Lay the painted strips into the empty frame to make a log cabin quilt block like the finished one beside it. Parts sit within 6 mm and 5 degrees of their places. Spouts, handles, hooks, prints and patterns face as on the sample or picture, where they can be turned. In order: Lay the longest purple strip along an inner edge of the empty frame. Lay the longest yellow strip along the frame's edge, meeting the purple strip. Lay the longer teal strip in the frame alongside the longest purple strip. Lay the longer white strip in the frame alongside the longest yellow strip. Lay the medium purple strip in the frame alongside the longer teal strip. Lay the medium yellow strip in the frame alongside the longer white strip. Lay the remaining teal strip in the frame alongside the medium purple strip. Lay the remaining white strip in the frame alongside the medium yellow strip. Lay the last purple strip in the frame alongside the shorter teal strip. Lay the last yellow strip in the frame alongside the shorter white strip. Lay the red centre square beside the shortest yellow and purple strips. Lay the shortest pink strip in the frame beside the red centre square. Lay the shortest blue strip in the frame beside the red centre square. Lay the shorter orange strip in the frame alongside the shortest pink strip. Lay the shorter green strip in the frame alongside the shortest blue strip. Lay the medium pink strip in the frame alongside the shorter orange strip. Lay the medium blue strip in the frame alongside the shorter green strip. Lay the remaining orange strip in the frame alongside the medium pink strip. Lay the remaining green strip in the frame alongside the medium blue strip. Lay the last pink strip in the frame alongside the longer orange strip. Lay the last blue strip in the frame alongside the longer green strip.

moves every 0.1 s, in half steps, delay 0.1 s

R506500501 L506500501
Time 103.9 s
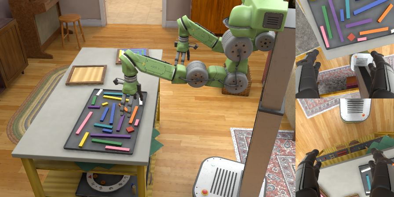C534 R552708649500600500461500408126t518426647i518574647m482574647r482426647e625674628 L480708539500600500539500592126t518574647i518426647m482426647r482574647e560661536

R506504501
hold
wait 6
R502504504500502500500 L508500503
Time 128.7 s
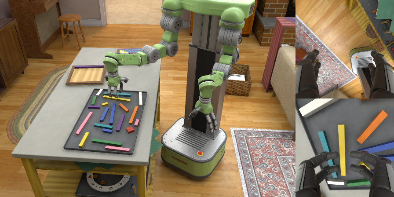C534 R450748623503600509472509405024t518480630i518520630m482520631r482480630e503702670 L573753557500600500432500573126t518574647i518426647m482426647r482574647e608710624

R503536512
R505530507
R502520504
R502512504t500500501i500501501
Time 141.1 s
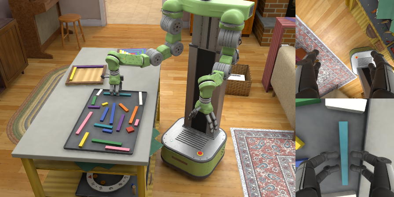C534 R448757639500600500513500599025t518479630i518520630m482520631r482480631e509714682 L573753557500600500432500573126t518574647i518426647m482426647r482574647e608709624

hold
hold
Rt500506500i500495500m500495500r500505500
hold
Rm500495500r500505500
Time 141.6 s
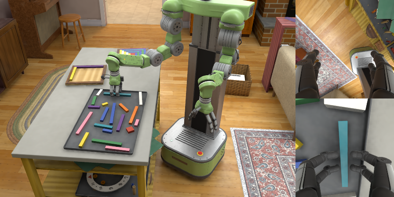C534 R448758639500600500513500599023t518481630i518519630m482519631r482481631e509715683 L573753557500600500432500573126t518574647i518426647m482426647r482574647e608709624

Rt500503500i500495500m500495500r500505500
Rt500502500i500495500m500495500r500505500
Rt500498499i500499499m500499499r500501499
Rt500500498i500496497m500496497r500504497
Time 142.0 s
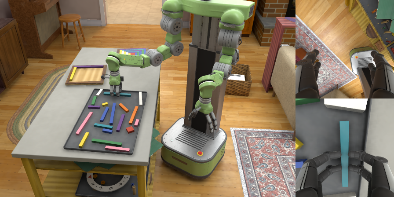C534 R448758639500600500513500599013t518485631i518515631m482514631r482485631e509714683 L573753557500600500432500573126t518574647i518426647m482426647r482574647e608709624

Rt500501498i500496497m500495496r500506496
R500492500i500496498r500505497
R500478500r500506498
R498458504500504500500t500502499i500495498m500494497r500506497
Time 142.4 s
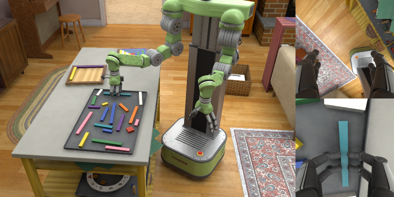C534 R448757639500600500513500599013t518485629i518514629m482514630r482485630e509714683 L573753557500600500432500573126t518574647i518426647m482426647r482574647e608709624

R495444511500510500500t500503499r500507497
R489438523500522500500i500494497m500493496r500508495
R478442537500536500500
R466452552500550500500
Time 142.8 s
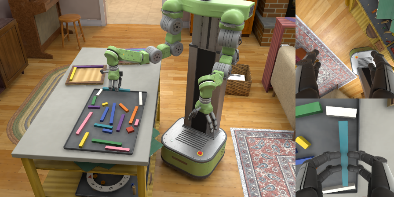C534 R447747642500600500520500598012t518485630i518513630m482514630r482485631e508708683 L573753557500600500432500573126t518574647i518426647m482426647r482574647e608709624

R457466565502564500500t500504498r500508496
R452478574502572500500
R451490576500574500500
R451496576500574500500e468500522
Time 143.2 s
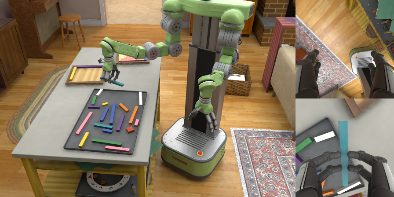C534 R438740654500600500560500580012t518485630i518513630m482514630r482485630e503704686 L573753557500600500432500573126t518574647i518426647m482426647r482574647e608709624

R451498576500576500500e468494522
R450498574500576502500e471484524 Le500502498
R451500576502574502500e469484524
R451498576502574502500
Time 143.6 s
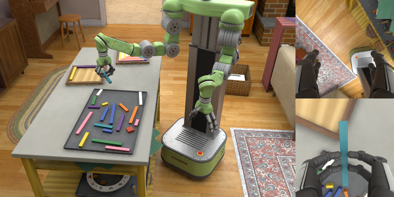C534 R427740670500600499593500537012t518485630i518513630m482514630r482485630e497702691 L573753557500600500432500573126t518574647i518426647m482426647r482574647e608709624

R453498576500574500500
R452498574500576502500
R450498574500576502500
R451496576500574502500
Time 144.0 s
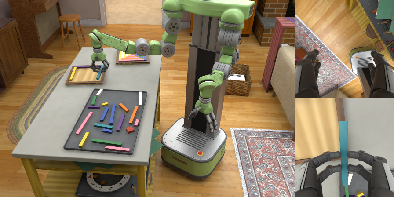C534 R417740686500600500599499484012t518485630i518513630m482514630r482485630e489702696 L573753557500600500432500573126t518574647i518426647m482426647r482574647e608709624

R453496576500574500500
R453498576502574500500
R453498576502574502500
R452496574502574502500
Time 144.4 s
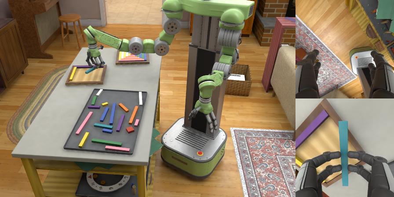C534 R406740701501600500576499435012t518485630i518513630m482514630r482485630e478702703 L573753557500600500432501573126t518574647i518426647m482426647r482574647e608709624

R452496574500576502500
R454496570500572502500
R457498565500566502500
R466496554500554502500
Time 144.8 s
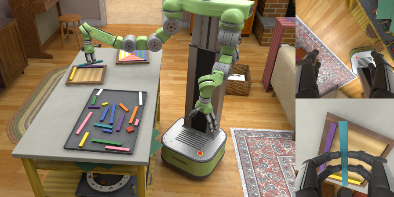C534 R395740717501600500533499405012t518485630i518513630m482514630r482485630e468700710 L573753557500600500432501573126t518574647i518426647m482426647r482574647e608709624

R476496539500540502500
R486496522502524502500
hold
R502498502500502502500
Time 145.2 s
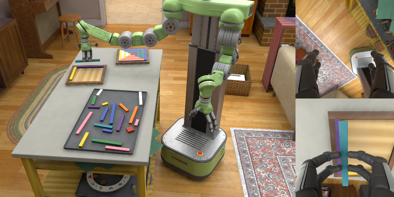C534 R389740726501600500502500400012t518485630i518513630m482514630r482485630e463696715 L573753557500600499432501573126t518574647i518426647m482426647r482574647e608709624

hold
hold
R506518497
R507538495
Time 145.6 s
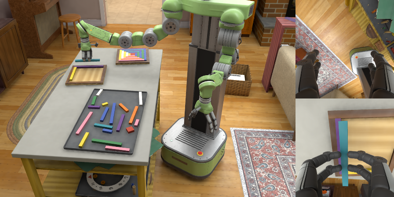C534 R389740726500600500501500400012t518485630i518513630m482514630r482485630e463696715 L573753557500600500432501573126t518574647i518426647m482426647r482574647e608709624

R507548493
R504544496
R504538498
R504530500
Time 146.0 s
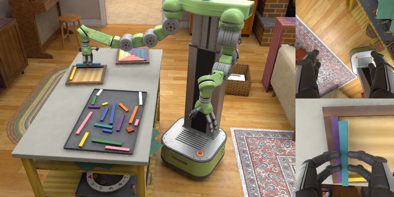C534 R390749725500600500501500400012t518485630i518513630m482514630r482485630e465701714 L573753557500600500432501573126t518574647i518426647m482426647r482574647e608709624

R502520502
R502512504
R498504504500502502500
R498500504
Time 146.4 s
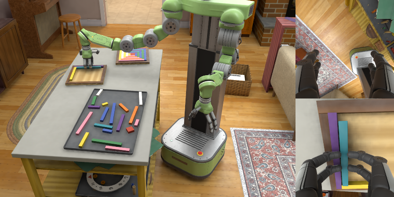C534 R390754725500600500501500400012t518485630i518513630m482514630r482485630e465703714 L573753557500600500432501573126t518574647i518426647m482426647r482574647e608709624

R498498504
Rt500504497m500493497
hold
hold
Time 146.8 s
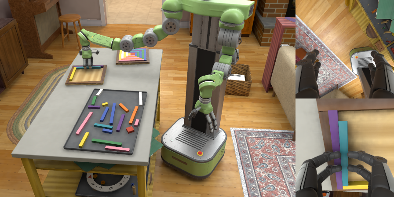C534 R389755726500600500501500400012t518485630i518513630m482514630r482485630e465703715 L573753557500600500432501573126t518574647i518426647m482426647r482574647e608709624

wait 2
Rt500502498i500497498m500497498r500504498
Rt500500501i500499500m500499500r500501500
Rt500499500i500501500m500501500r500499500
R502494500t500498500i500502500m500502500r500498500
